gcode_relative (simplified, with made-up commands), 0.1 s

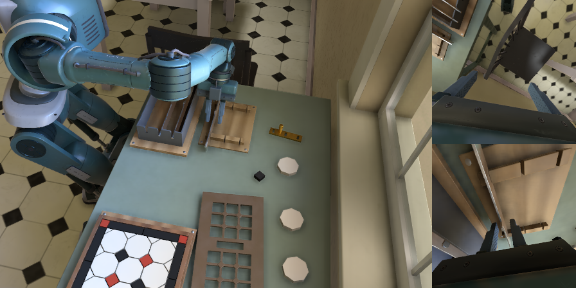R 455 -191 836, -11 -32 -94, 95 -32 0, 26. L 515 195 1063, 0 0 -100, 0 100 0, 110. Base. Camera 318 -991 1658, 12 64 -76, 99 -13 4

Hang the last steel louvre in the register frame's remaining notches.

T1 G91 G1 X0.0 Y0.0 Z0.0 A0.0 B0.0 C0.0 S0.0
